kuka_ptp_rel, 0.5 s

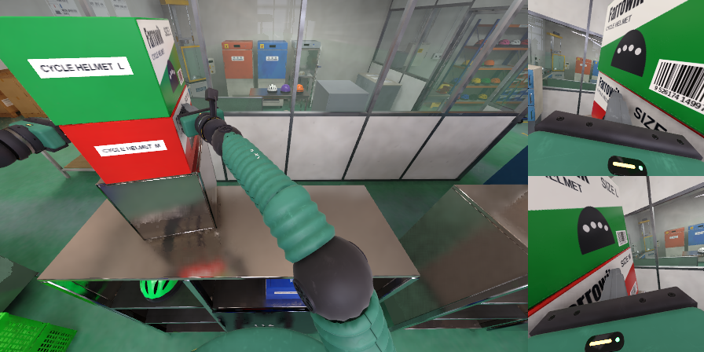R joints -41 29 -10 61 -88 -6 93, 674 248 1740, 79 61 0, 61 -79 0, 0. L joints 86 60 101 60 -6 42 -54, 622 504 1740, 95 -31 -1, -31 -95 0, 0. Torso joints 951. Base. Head 0 41. Camera 120 7 1946, 75 0 -66, 0 -100 0

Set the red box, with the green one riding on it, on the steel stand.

R: PTP_REL {A1 1.50, A2 -2.60, A3 -0.46, A4 4.27, A5 9.98, A6 -2.34, A7 -10.27}
R: GRIP(0.4)
L: PTP_REL {A1 -1.09, A2 0.87, A3 -0.39, A4 -5.00, A5 -0.08, A6 4.18, A7 -1.24}
